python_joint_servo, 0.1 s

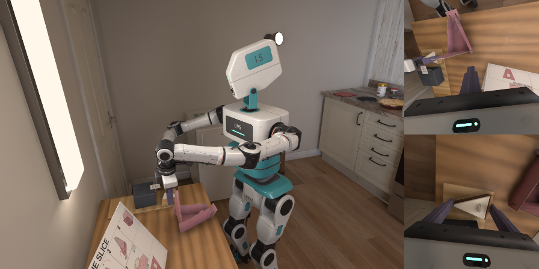R joints 70 36 -75 92 -104 89 -109, 499 -159 39, 3 8 -100, 31 95 8, 108. L joints 96 13 -80 41 -83 99 -165, 608 119 212, -6 -21 -98, 25 94 -21, 0. Torso joints 384. Base. Camera 934 922 846, -49 -79 -38, -84 55 -6
right.servo_j([1.227, 0.634, -1.315, 1.611, -1.822, 1.545, -1.894])
right.gripper.move(0.108)
left.servo_j([1.674, 0.231, -1.388, 0.723, -1.447, 1.731, -2.874])
left.gripper.move(0.000)
torso.move(0.384)
base.move(0.000, 0.000, 0.000)

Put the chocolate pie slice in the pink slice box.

right.gripper.move(0.105)
